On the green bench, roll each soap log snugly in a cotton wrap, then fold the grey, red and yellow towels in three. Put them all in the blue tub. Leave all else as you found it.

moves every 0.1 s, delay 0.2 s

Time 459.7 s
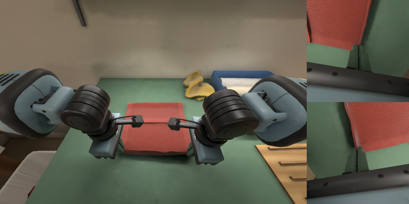C545 R530596286491599505501495600003e612541280 L473595290509599504495505400003e391534281 E500545

R500486511500501500500 L500486510499499499500
R500485512499502501500 L499486511
R500485512 L499486512
R501485514498501500500 L500485514499500500500
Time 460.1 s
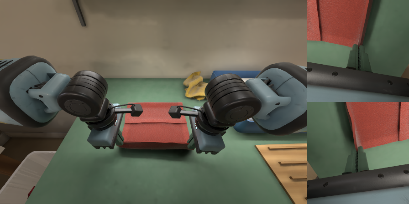C545 R530590290490599504503496600003e612538280 L473589294510599503496504400003e391532281 E500545

R501485516498501500500 L500485516498499500500e504492501
R500486518497501501500 L499486517497499500500e504492501
R500487519497500501500 L499487518496500500500e505494502
R500488520496500500500e494495504 L500489520496500500500
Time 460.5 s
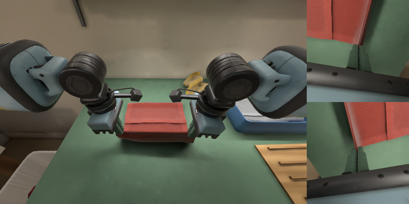C545 R530584298489599501504500600003e611536281 L473583300511599500496501400003e392529281 E500545

R500488522495500500500e491492505 L500489521496499501500
R500491523495499500500 L499491522495499501500
R501494523495499500500 L499494523495500501500
R501497524495500500500 L500498524495500500500
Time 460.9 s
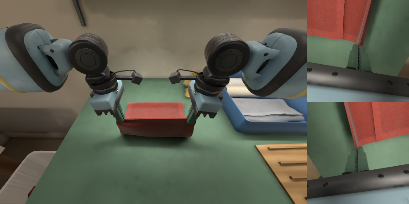C545 R530579307489599494504507600003e608533283 L472578309510599493497494400003e396527283 E500545

R500499525495500500500 L500500524495500500500
R500503525495499500500 L499503524494499501500
R501505525495500500500 L499506524495499501500
R501508524495500500500 L499509523495500501500
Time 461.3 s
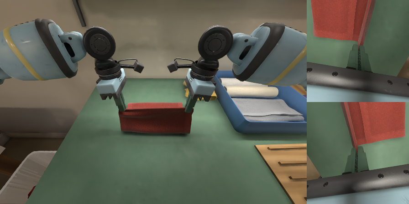C545 R530578318489598486503515599003e602535286 L472577320510598485497485401003e402529287 E500545

R501510523495500500500 L499510522495500500500
R500511522496500500500 L499512521496499500500
R500512520496500500500e482503508 L499512520496499501500
R501514518496500499500 L500514518496500501500
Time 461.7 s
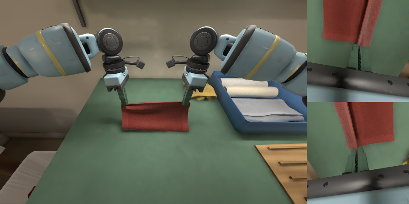C545 R530582328488597478503522597003e595538290 L472581330511597478498478403003e409533290 E500545

R501514517497500499500 L500514517497500501500
R501515516497500500500 L499514515497500501500
R500514514497499500500 L499514513498500500500
R501514513497499500500 L499514512498500500500
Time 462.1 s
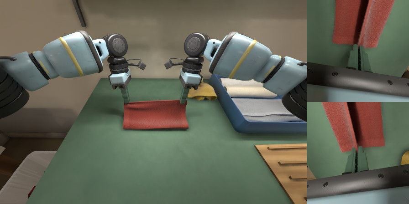C545 R530588335489596473502528596003e587540293 L472587337510595472498472404003e418537293 E500545

R501513512498500500500 L499513511497499501500
R501513511498500500500 L500512510
R501513509498500499500 L500512509498500501500
R500511508498500499500 L499511508498500500500
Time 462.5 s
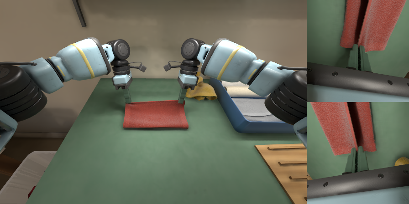C545 R530594341489594469501532595003e580543294 L472593342510594468499468405003e425541295 E500545

R500509507498500500500 L499509507498500500500
R500505504 L499505504
hold
R501500500
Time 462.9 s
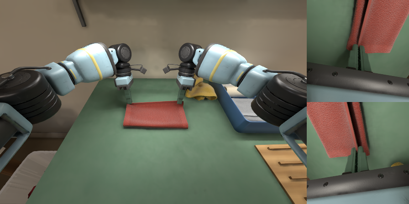C545 R530598343489593466502534594003e575545295 L472597345511593466499466406003e431544295 E500545

hold
R501500500500500500510 L500500500500500500510
R500499499500500500507 L500499499500500501507
R499498497500500500512 L501499497500500501511
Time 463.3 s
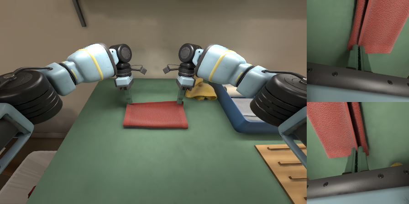C545 R530598344489594467501534594005e575545295 L472597345511594466499466406006e431543296 E500545

R498498496 L502498496
R499499496500500500511 L501498496500500500507
R499499496 L500498496e493495500
R500499496e503497500 L500499496e493496501
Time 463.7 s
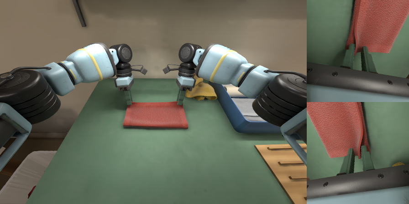C545 R530598342489594467502534594024e577545295 L472596344510594466499466406024e429543295 E500545

Le497498499
hold
R500501502500500500500 L500501502501500500500
R500499505502500500500 L500499505502500499500
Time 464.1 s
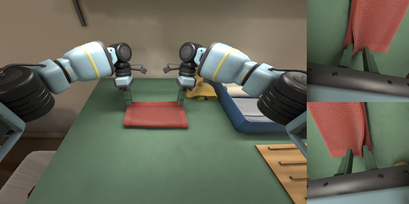C545 R530597341489594467502534594024e578544295 L472596343510594466499466406024e428541295 E500545

R501498506503499500500 L499498507503500499500
R501497507504499500500 L499498508504499500500
R501497509504500500500 L499497508504499500500
R501497509505500500503 L499497509505500500503
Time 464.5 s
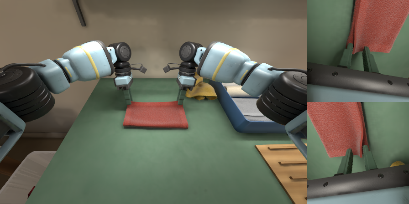C545 R530596344489595470501530595024e578543295 L472595345510595470499470404024e427541295 E500545

R500496508505499499500 L499496509505500501500
R499494508505499499503 L500494508505500501507
R499493507505500499500 L501492507505500501500
R499493505505500499505 L501492506505500501511
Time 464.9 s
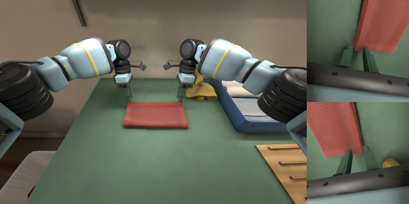C545 R530594347490597477500523597030e577542295 L472593349510597477500477403024e427539295 E500545

R499493503505500499500 L503494503505500501500
R499493502505500499504 L503495499505500501504
R499493500504500499500 L504495497504501501500
R499493498504500499503 L504496496504501501503
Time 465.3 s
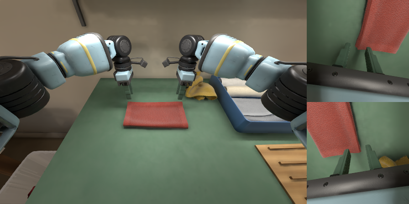C545 R529591349492598484501516599039e579539294 L473590350508598485500485401039e425537295 E500545

R500494498503500499500 L504497496503500500500
R500496498502500499500 L504498496502500500500
R500498498
hold
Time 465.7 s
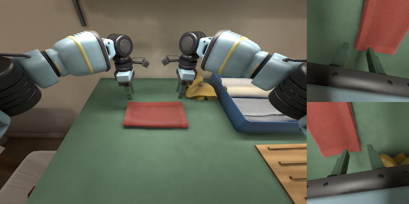C545 R529589348493599489501511599042e581538294 L475589348507599489499489401042e423535294 E500545

R500500500
hold
R499501500 L500501499
R499505499 L500504499
R499509499 L500508500500500501500
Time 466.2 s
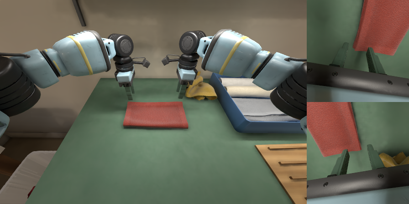C545 R529588348493599489501511599042e582538294 L475589348507599489499489401042e423535294 E500545

R498514499 L501512500
R498516499500500499500 L502515499
R498516499499500499500 L501515499499500500500e503503501
R498516499499500499497 L500515499499500501500e504503501
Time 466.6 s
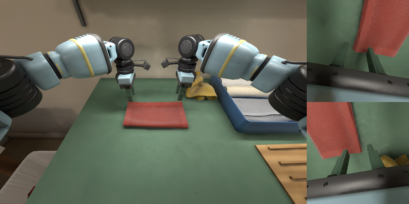C545 R528593348493599489501511599042e581540294 L475593348506599489500489401042e423538294 E500545

R498514499 L501512499
R498512499 L501511499
R499506500500500500497 L501505500
R500502500
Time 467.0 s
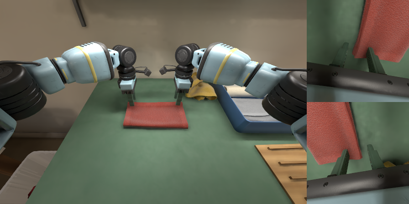C545 R528600347495599488501512599042e580544294 L475599348505599488500488401042e424540295 E500545

hold
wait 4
R500501500 L500501500
R500502500 L500502500
R500502499 L500503499
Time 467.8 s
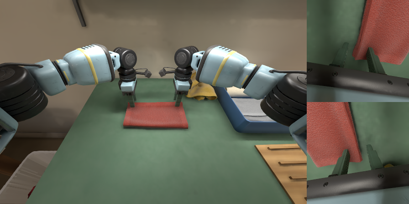C545 R527601347495599488501512599039e580544294 L476600348505599488500488401042e424540295 E500545

R500502499
R500502500 L500502500
R500502500 L500502500
R500502500 L500503499
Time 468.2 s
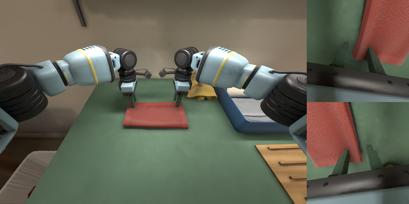C545 R527602347495599488501512599039e580545294 L476601348505599488500488401042e424541295 E500545

R500502500
R500502500 L500502500
R500503500
hold
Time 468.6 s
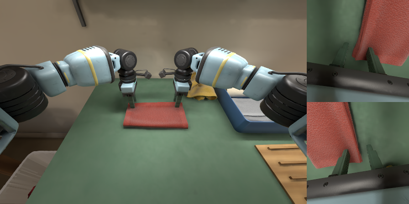C545 R527602347495599488501512599039e580545294 L476601347505599488500488401042e424541295 E500545

R500502499
R500502499 L500502500
R500503499500500500497 L500502499500500500496
R500502499 L500502498
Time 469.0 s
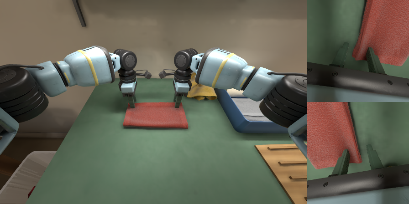C545 R527603347495599488501512599039e580545294 L476601348505599488500488401042e424541295 E500545

R500501498500500500495 L500501498500500500496
R500501498 L500501498500500500496
R500502498500500500496 L500502498500500500496
R500502497 L500501498500500500496
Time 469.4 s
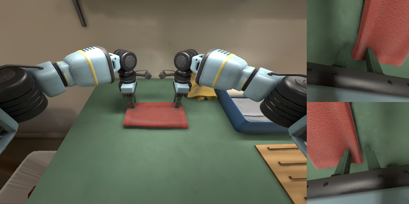C545 R527603346495599488501512599032e581545294 L476601347505599488500488401034e423541295 E500545

R500501498500500500497 L500501498500500500496
R500501498 L500502498500500500496
R500502498500500500495 L500502498500500500496
R499502497 L500501498500500500496
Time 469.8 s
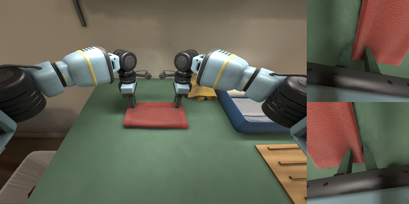C545 R527603345495599488501512599025e582545294 L476601346505599488500488401026e422541295 E500545

R500501498500500500496 L500501498500500500496
R500502497 L500502498500500500496
R500502497500500500492 L500502497500500500496
R500501495500500500492 L500501495500500500496
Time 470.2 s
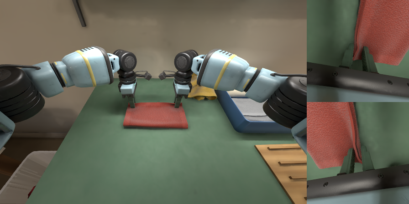C545 R527603344495599488501512599016e583546294 L476601345505599488500488401018e422541294 E500545

R500501495499500500495 L500501495500500500496
R500502496 L500502497500500500496
R500503498 L500502499500500500497
L500502499499500500497
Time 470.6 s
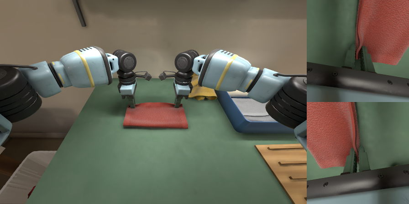C545 R527603343494599488501512599007e584545293 L476601344505599489500489401012e420540294 E500545

R500502498
L500502499500500500497
hold
hold
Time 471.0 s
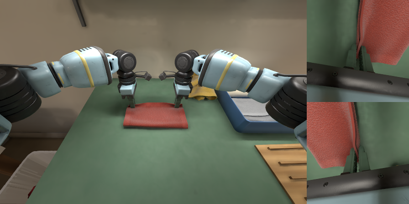C545 R527602343494599488501512599006e584545293 L476601343505599488500488401006e420540294 E500545

hold
L500503500499500500500
hold
hold
R500497498500499499500 L500498498501500500500
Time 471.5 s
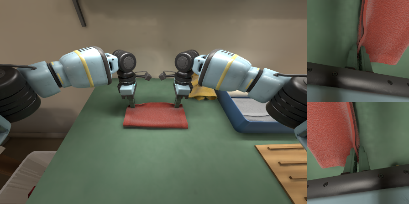C545 R527602343494599488501512599006e584545294 L476601343505599488500488401006e420540294 E500545

R500492496501499499500 L500493495
R500488494502499499500 L500488494502501500500
R500485493502499499500 L500485493502501501500
R500483492502500499500 L500484491503500501500
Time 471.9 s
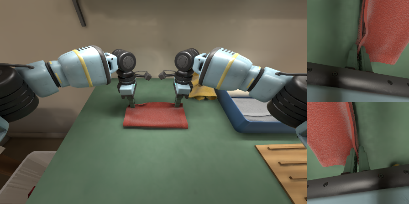C545 R527600342495599489500511599006e586544293 L476599342505599489500489401006e418539293 E500545

R500483490503500500500 L499484490503500500500
R500482488503500500500 L499482489502500499500
R500482487503500500500 L500482488502500500500
R500481486503500501500 L500480487503500500500
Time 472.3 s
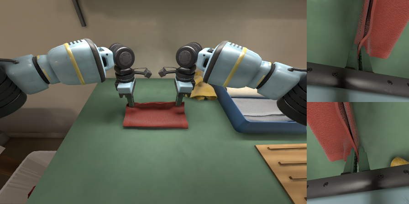C545 R527593338496600494500506600006e590540292 L475592338505600494499494400006e413535292 E500545

R500480486 L500480487503500500500e489486495
R500478487502500500500 L500479487502500500500e491485494
R500478487503500500500 L500478487502500500500e493486495
R499478487503500500500 L500477488503500500500e492486494
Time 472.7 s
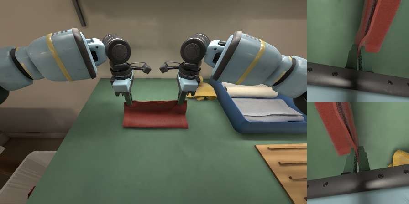C545 R527584332495600498500502600006e594536290 L476583332505600499499499400006e409529290 E500545

R499477487502500500500e506486496 L500477488503500500500
R500476488502500500500e505485497 L500476488502500500500
R500477488502500500500e505486495 L500476487501500500500
R500478488502500500500 L500477488502500500500
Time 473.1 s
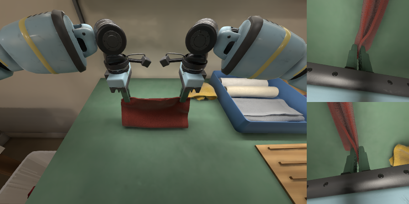C545 R527574326495600502500498600006e597530288 L475573327505600503499503400006e406522287 E500545

R500478488502500499500 L500479488
R500477488 L500477488501500500500
R499479488501500500500 L500479488501500500500
R500480489 L500480489
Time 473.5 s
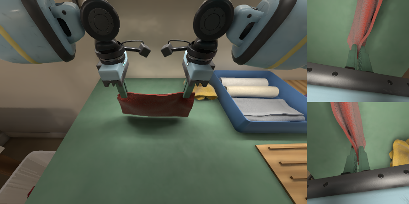C545 R527564321496600505500495600006e598524286 L475562321505600505499505400006e404518285 E500545

R500481489501500500500 L500481489501500500500
R500482489502500500500 L500481490e498487494
R499482490 L500483490501500500500
R499484490 L500484490501500500500
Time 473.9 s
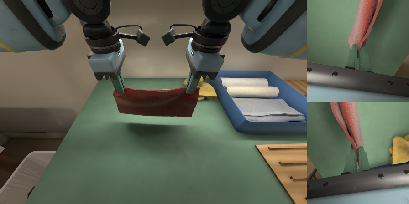C545 R527555316496600506500494600006e599520285 L476554316505600507499507400006e403513282 E500545

R500486491501500500500 L500485491501500500500
R500487493 L500487493
R500489494 L500490494501500500500
R500494496 L500494496
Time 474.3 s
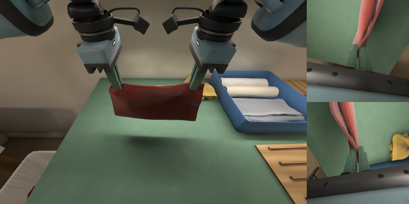C545 R527548312495600508500492600006e599517284 L475547312505600508499508400006e403510281 E500545

R500498499
R500500500501500500500
hold
hold
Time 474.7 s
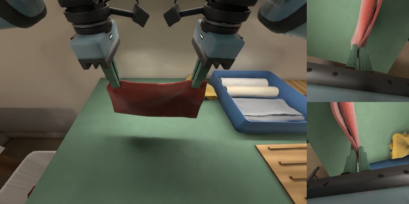C545 R527546310495600508500492600006e599516283 L475545310505599509499509400006e403509280 E500545

hold
hold
hold
hold
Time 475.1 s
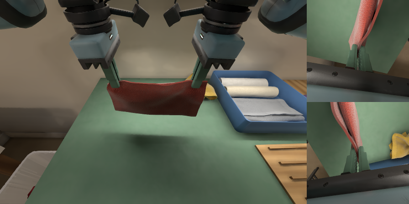C545 R527546310495600509500491600006e599516283 L475545311505599509499509400006e403509280 E500545

hold
hold
hold
hold
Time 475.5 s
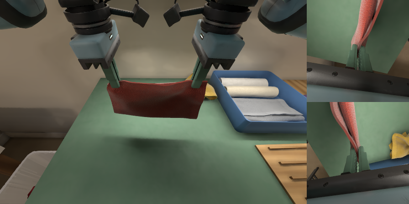C545 R527546310495600509500491600006e599516283 L475545311505599509499509400006e403509280 E500545

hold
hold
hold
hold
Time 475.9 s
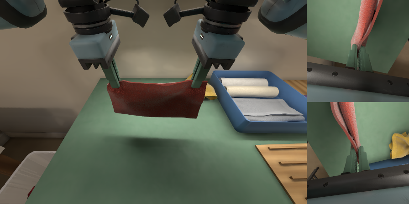C545 R527546310495600509500492600006e599516283 L475545311505599509499509400006e403509280 E500545

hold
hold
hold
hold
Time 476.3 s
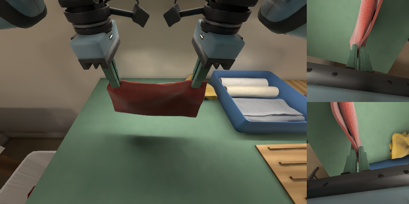C545 R527546310495600509500492600006e599516283 L475545311505599509499509400006e403509280 E500545

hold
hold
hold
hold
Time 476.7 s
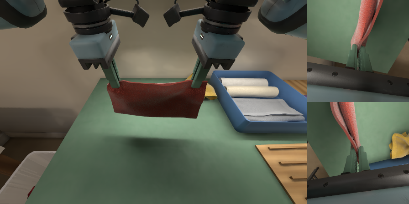C545 R527546310495600509500492600006e599516283 L475545311505599509499509400006e403509280 E500545

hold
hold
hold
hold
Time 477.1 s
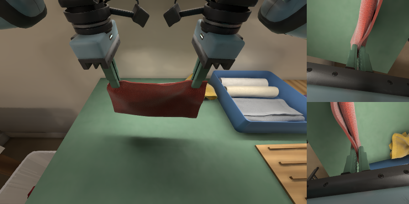C545 R527546310495600509500491600006e599516283 L475545311505599509499509400006e403509280 E500545

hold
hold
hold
B500498500
B500495500
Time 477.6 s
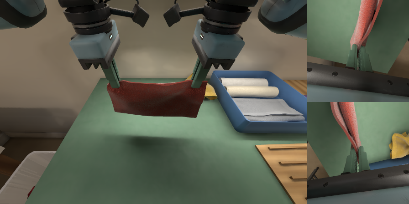C545 R527546310495600509500491600006e599516283 L475545311505599509499509400006e403509280 E500545

B500490500
B500486500
B500483500
B500480499
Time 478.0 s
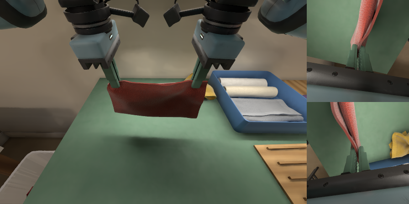C545 R527546310496600509500492600006e601516283 L476545311505599509499509400006e404509280 E500545

B500476499
B500473500
B500471500
B500468499
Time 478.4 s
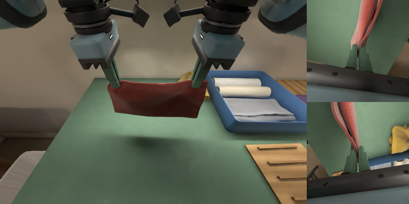C545 R527546310495600509500491600006e601516283 L476545311505599509499509400006e404509280 E500545

B500466499
B500464499
B500463500
B500462500
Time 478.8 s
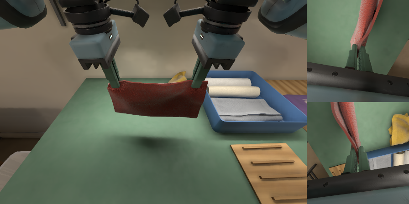C545 R527546310495600509500491600006e601516283 L475545311505599509499509400006e405509280 E500545

B500462499
B501462499
B501462499
B500463500
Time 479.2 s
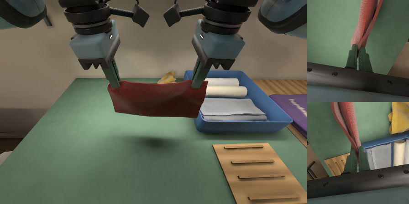C545 R527546310495600509500491600006e601516283 L475545311505599509499509400006e405509280 E500545

B500464500
B500466499
B500468499
B500470499
